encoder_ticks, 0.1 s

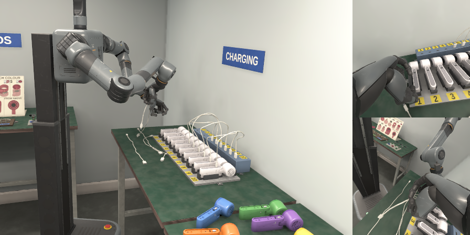R joints 49 29 -52 108 91 -91 -37, 385 45 248, -17 -18 -97, -51 86 -7, 0, tips 17 39 108, 24 50 109, 6 44 66, -13 40 58. L joints 25 85 -82 131 -13 -54 147, 430 236 138, 23 -35 -91, -81 -58 2, 16, tips 17 -24 108, 26 -68 109, 6 -44 75, -13 -40 66. Torso joints 794. Base. Camera 601 -1619 627, -4 97 -25, 100 5 5
2605,2378,1460,3282,3088,1018,1624,0,17,39,108,24,50,109,6,44,66,-13,40,58,2328,3013,1109,3536,1900,1428,3724,16,17,-24,108,26,-68,109,6,-44,75,-13,-40,66,794,0,0,2048

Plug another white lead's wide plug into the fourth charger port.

2658,2357,1500,3251,3134,987,1726,0,20,56,98,23,34,97,6,44,64,-13,41,58,2328,3013,1109,3536,1900,1429,3724,16,17,-24,108,26,-68,109,6,-44,74,-13,-40,66,794,0,0,2048
